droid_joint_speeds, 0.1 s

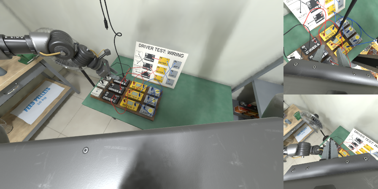R joints 143 3 -99 93 -61 10 -17, 539 78 642, 62 33 -71, 47 -88 1, 3. L joints 100 37 -113 110 -38 4 86, 529 119 264, 13 -53 -84, -97 -23 -1, 40. Torso joints 871. Base. Camera 116 -5 729, 49 -5 -87, -9 -100 0

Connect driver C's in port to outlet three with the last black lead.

[0.00, 0.00, 0.00, 0.00, 0.00, 0.00, 0.00, 1.00, -0.02, -0.04, 0.01, -0.04, -0.01, 0.04, 0.02, 0.63, 0.000, 0.000, 0.000, 0.00]
